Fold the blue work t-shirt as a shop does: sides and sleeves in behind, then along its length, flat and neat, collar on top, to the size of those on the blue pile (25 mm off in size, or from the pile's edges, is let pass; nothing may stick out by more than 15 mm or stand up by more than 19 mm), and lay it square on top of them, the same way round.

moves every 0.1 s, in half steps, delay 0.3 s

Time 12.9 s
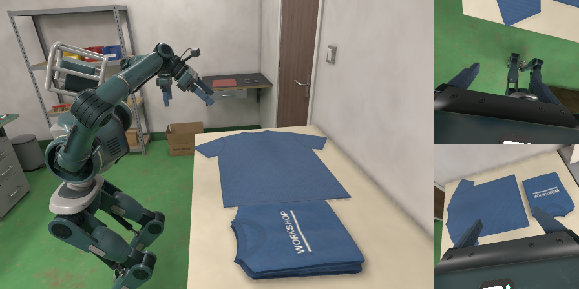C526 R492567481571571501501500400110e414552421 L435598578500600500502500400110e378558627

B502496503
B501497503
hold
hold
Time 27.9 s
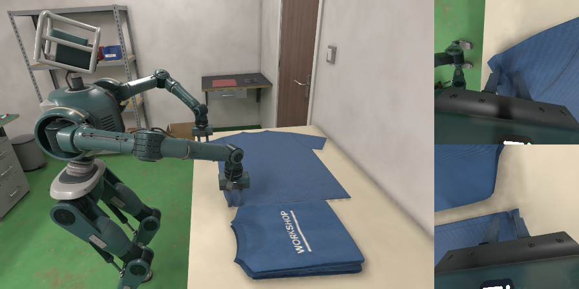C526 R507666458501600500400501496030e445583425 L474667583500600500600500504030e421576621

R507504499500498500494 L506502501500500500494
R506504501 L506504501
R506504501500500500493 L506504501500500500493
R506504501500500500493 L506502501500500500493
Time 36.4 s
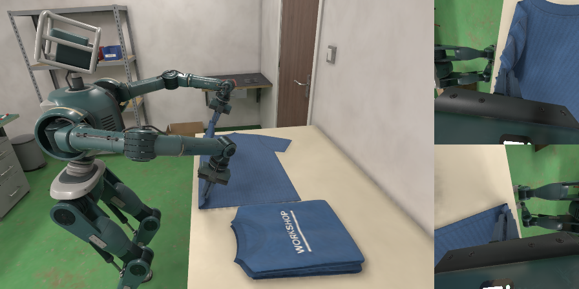C526 R478654457459591498409459496005e442578418 L488633583459591499591541504004e437573598

R491500501 L487498501500498500500 B505501498
R489500500 L485498500 B507501498
R488500502500498500500 L484500502 B508502498
R487500501 L482502501 B508502498
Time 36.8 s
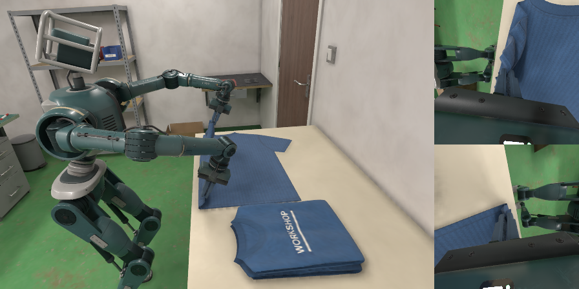C526 R478654457458591498409458497005e443578417 L488633583459591499591541503004e438573601

R485502500 L480502502499498502500 B508502497
R481500498 L475500502 B510502497
R480500500500498500500e495490491 L474498500500498500500 B511503496
R480500502 L473500502 B512503496
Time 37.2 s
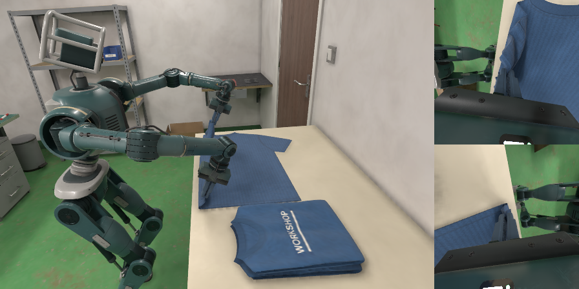C526 R478654457459591498409458496005e444578416 L488633583459591499591541504004e439572604

R478500501500498500500 L471500503500498500500e481488524 B512503496
R477500499 L469500502 B513503496
R477500499500498500500 L469500502 B513503495
R476500501 L466500503500498500500 B514503495
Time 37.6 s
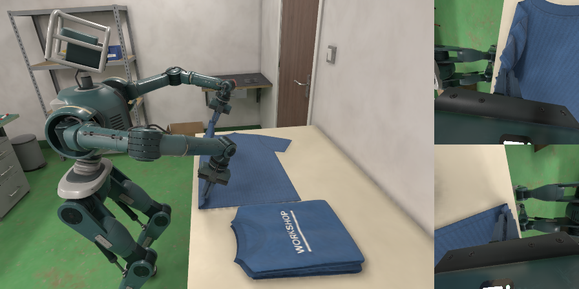C526 R478654457459591498409459496005e446576414 L488633583459591498591541504004e441571610

R474500500500498500500 L464500502 B515504495
R473500502 L465500500500498500500 B516504495
R473500502500498500500 L464502502 B516504495
R472500499499496502500 L462500501500496500500 B516503495
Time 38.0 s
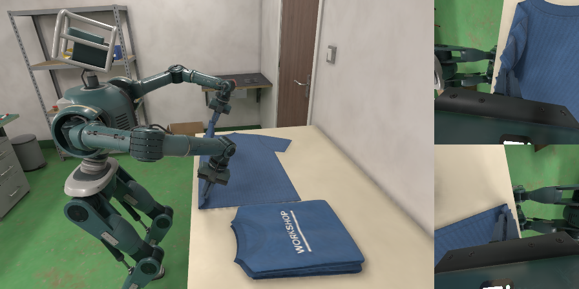C526 R478654457459591498409459497005e449575411 L488633584459591499591541504004e444569616

R470500498 L461500501 B516504494
R470500500502498501500 L460500502 B517504494
R470500500502498501500 L460500502499498502500 B517504494
R469500502500498500500 L460500502 B518504494
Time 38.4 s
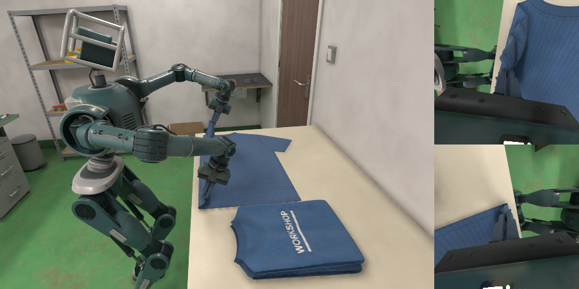C526 R478654457459591498409459496005e452575409 L488633584459591499591541504004e447569622

R470500500500498500500 L460500502500498500500 B518504494
R470500500500498500500 L458500502500498500500 B518504494
R470500500500498500500e491492492 L458500502500496500500e473496521 B517504494
R469500502500498500500 L458500502 B517504494
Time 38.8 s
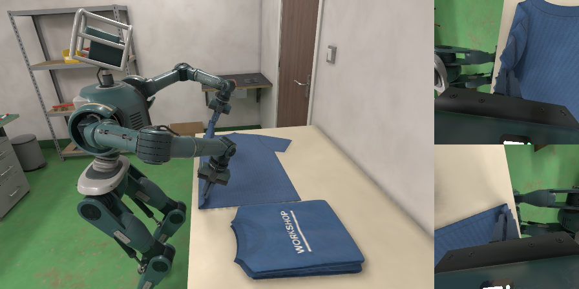C526 R478654457459591498409459496005e455574406 L488633583459591498591541504004e451570627

R469500502500498500500 L460500502 B517504494
R470500500499496502500 L460502502502498501500 B517504495
R470500498 L460500502 B517504495
R471500501500498500500 L460500502499498502500 B517504494
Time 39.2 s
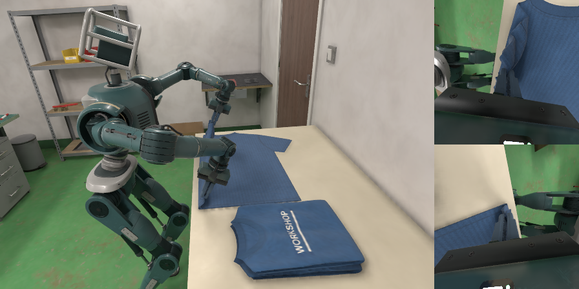C526 R478654457459591499409459497005e458573404 L488633583459591498591541504004e454569632

R471500501500498500500 L462500501499498502500 B517504494
R471500501 L464500502500496500500 B516504495
R474500500500498500500 L464500502 B515504495
R476500501 L464500502 B515504495
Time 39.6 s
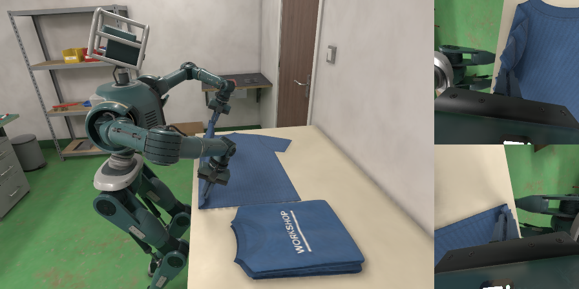C526 R478654457459591498409459496005e461573402 L487633583459591499591541504004e458571636

R476500501500498500500 L467500501 B514503495
R476500501 L470500500499498502500 B514503495
R476500501500498500500 L470500500 B513503496
R478500499 L471500501500498500500 B512503496
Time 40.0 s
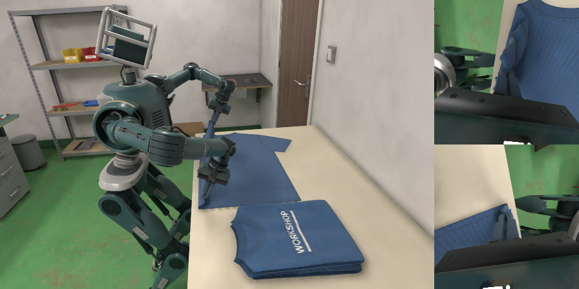C526 R478654457459591498409459496005e464573400 L487633584459591499591541504004e462572640

R480500500500498500500 L475500502 B511503496
R480500500 L475500502500498500500 B511503496
R482500501 L478500501 B510502497
R485500500499498502500e498494499 L480500502 B509502497
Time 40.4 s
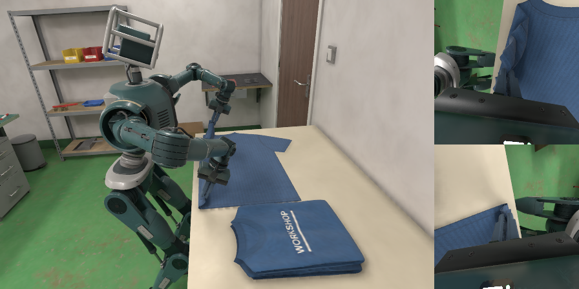C526 R478654457459591498409459496005e466573398 L488633583459591499591541504004e465573642

R486500498 L480500500 B508502497
R488498502 L482500501500498500500 B507502498
R490500502 L487500501 B506501498
R491500501 L489500500 B505501498
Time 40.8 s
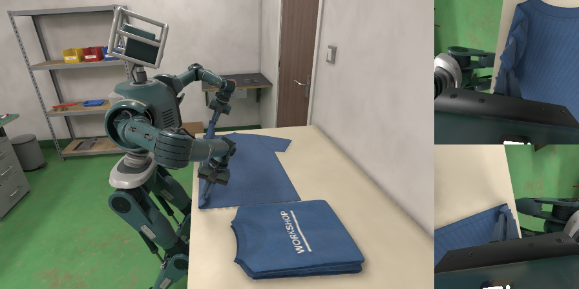C526 R478654457459591498409458496005e468572398 L488633583459591499591541504004e467575645

R492500499 L489500500 B504501498
R494500499 L493500501 B503501499
R496500500500498500500 L495500502 B502501500
hold
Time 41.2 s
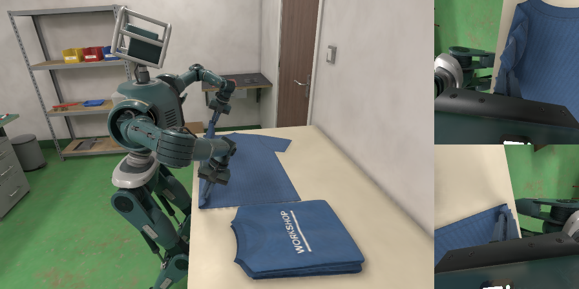C526 R478654457458591498409458497005e469573397 L488633583459591499591541504004e469576645

hold
hold
hold
hold
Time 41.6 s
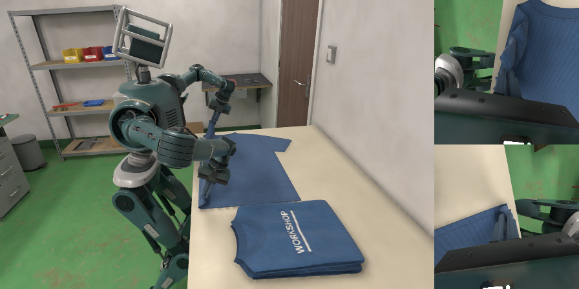C526 R478654457458591498409458496005e469573397 L488633584459591498591541504004e469576646

hold
R504502500501500503500 L511508500500500504500
R508504501499500506500 L522516501499500508500
R513508501500500511500 L535524500500500511500
R513510501498500514500 L539528499499500513500
R513512501500500515500 L541536500500500515500
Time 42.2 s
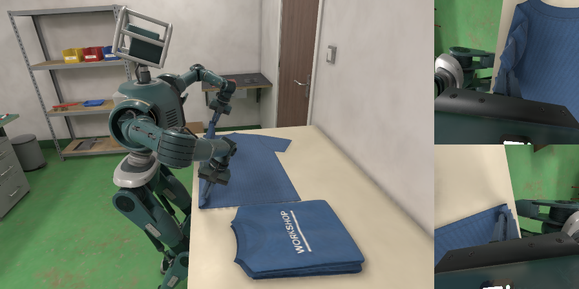C526 R478654457457590498410457496005e470573397 L489634584457590498590543504004e469576645

R511512500499500517500 L541542500499500517500
R511514500499500517500 L539550501499500517500
R511514500499500517500 L535552500499500517500
R509516499499500517500 L530556500499500517500
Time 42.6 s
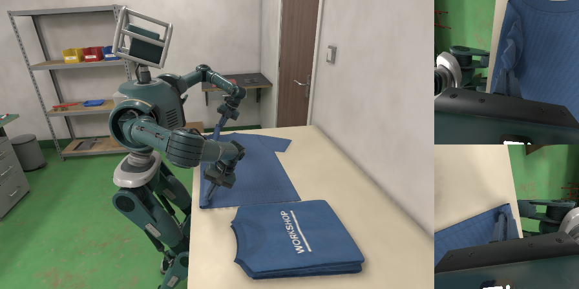C526 R481656458448586498414448496005e474575401 L497641584448586498585552504004e478576641

R506516501500500515500 L524556499500500515500e544518464
R504516500501500509500 L517554501501500509500
R503514499 L513548499
R500512500 L507540499
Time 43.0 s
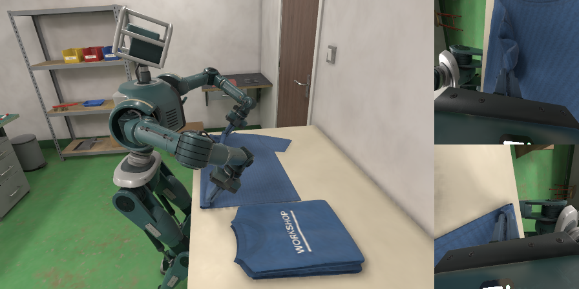C526 R483660458438578497422438497005e479578405 L504652584438578497578562503004e488579634

R502510501 L504532500
L502518501
hold
hold
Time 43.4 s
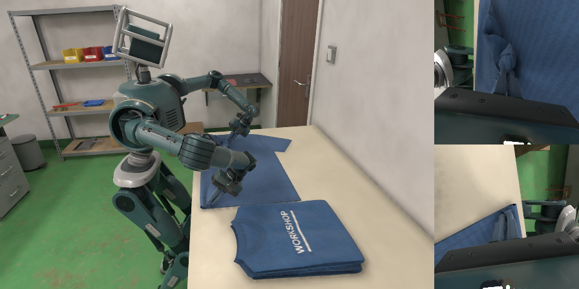C526 R483662458436577497423436497005e481581406 L506662584436576498576564504004e493583630

hold
L500500500
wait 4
R506498501499500502511 L502498501500500500512
R513498501499500502515 L506496501500500500516
R515498500500500500500 L511494500
R513498499500500500519 L513494499500500500508
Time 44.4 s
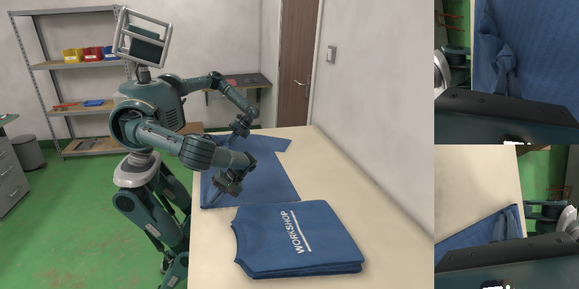C526 R483663458436577497423436497005e481581407 L506663584436577498577564504004e494584629

R513498501 L513496499
R513498501500500500500 L513496499
R517498501 L519498502
R520498500 L525498502
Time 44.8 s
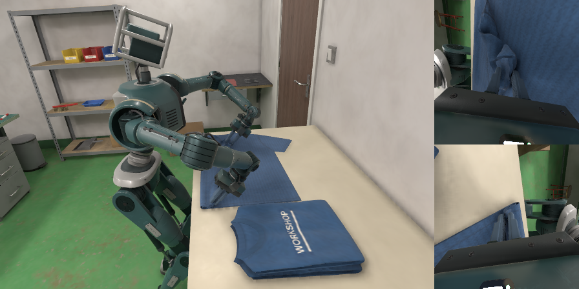C526 R486662458436576497424436497013e482581408 L508662585436577498577564504023e494584629

R523498501 L527500503
R523498501 L527498503
R523498501 L529498504
R523500501e512498514 L530498502500500500503
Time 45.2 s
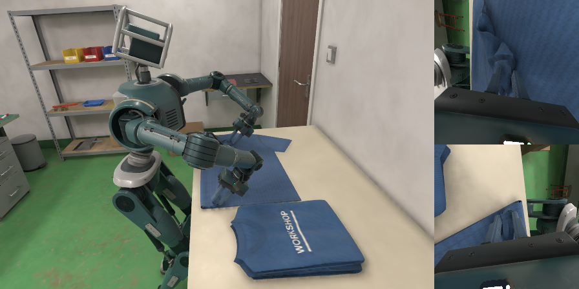C526 R490662458436576497424435497024e484581410 L513662585436577498577564504023e496584626

R526500500e512496514 L530498502
R526498500 L530498502
R523498501 L530498502
R523498501500500500507 L527498503500500500504
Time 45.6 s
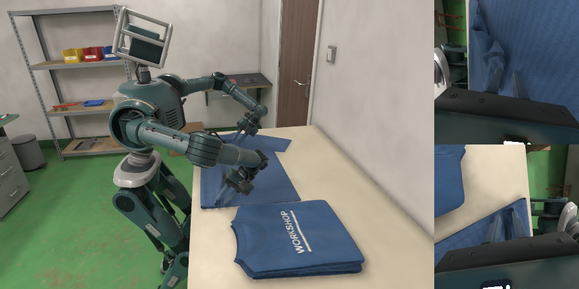C526 R494661458435576497424435497024e486582412 L518661585436577498577564504023e498585624

R528488501 L530488502
R530476500500500500508 L532478503500500500505
R530470500 L532470501
R532470503500500500505 L530470500500500500504
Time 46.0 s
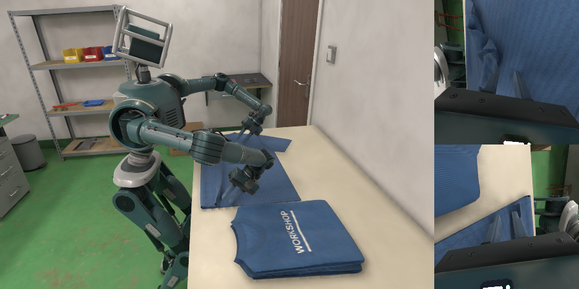C526 R500661458435576497424435497031e488581415 L525661586436577498576564503030e502585619

R532470501 L532470501
R530472500 L530472500
R519484502 L519482502
hold
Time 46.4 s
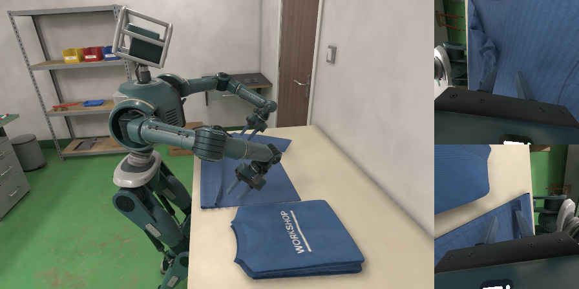C526 R506656459435576497424435497040e490580417 L530656586436577498576564503039e504584617

R500500500
hold
R498500499501498498500 L496500500498502499500
R488498502509486495500 L479498504491514496500e488486523
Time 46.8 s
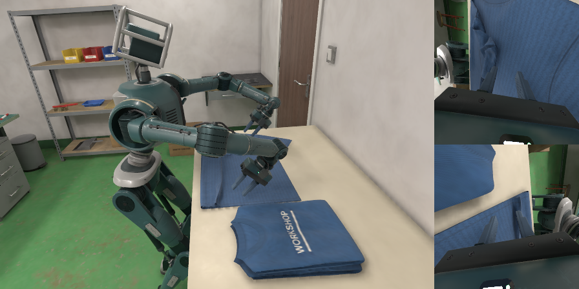C526 R510652459435576497424435497040e491579419 L535652587436577497576564503039e505583614

R479496504518474493500 L460494507483526493500
R472496505521468492500 L449492508479532489500
R472498505521466492500 L447492508479534489500
R472496505523466492500 L447492506478534491500
R472496505524466491500 L447492506478534491503
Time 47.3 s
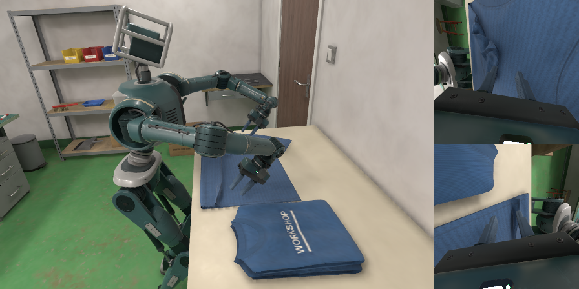C526 R508652459438578496423438486040e489578416 L531651587438578499578562492039e502581619

R472496505524466491500 L447492508478534491500
R471496507523466492500e481492479 L449492508478534491500
R473496506523468492500 L449492507478534491500
R473496506521468492503 L449492507478534491500
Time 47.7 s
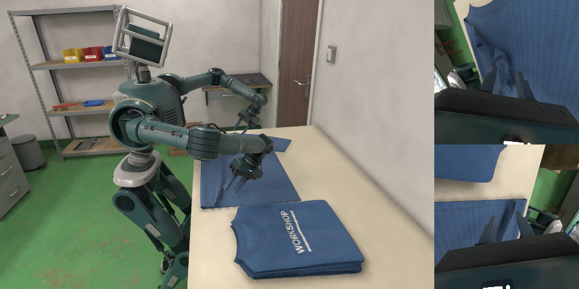C526 R502651460444583495426448458040e485577411 L519650588444583501577552464042e493579629

R472496505521468492500 L448494504480532491500
R473498506521466492500 L450498505480532491500
R474502504520466493500 L455502504482534492500
R474506504517464492503 L456506505483536493500
